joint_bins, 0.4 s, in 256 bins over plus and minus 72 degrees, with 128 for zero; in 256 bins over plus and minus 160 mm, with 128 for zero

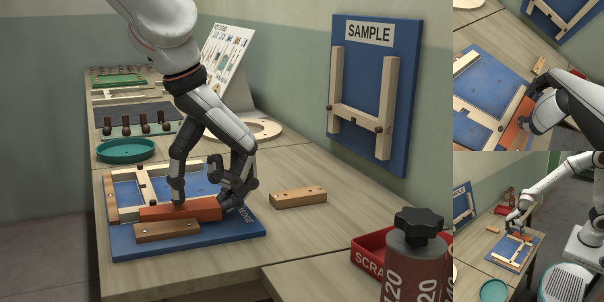R joints -20 14 122 -20 30 21, 524 177 43, -30 -1 -96, 95 4 -30, 55, tips 21 29 176, 34 105 178, 9 105 178, -14 57 94, -30 56 85. Torso joints 501. Base. Camera 392 -500 362, 24 91 -33, 97 -26 -2

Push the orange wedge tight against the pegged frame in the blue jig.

127 128 129 127 127 130 73 128 128 128 128 128 128 128 128 128 128 128 128 128 128 128 128 128 128 128
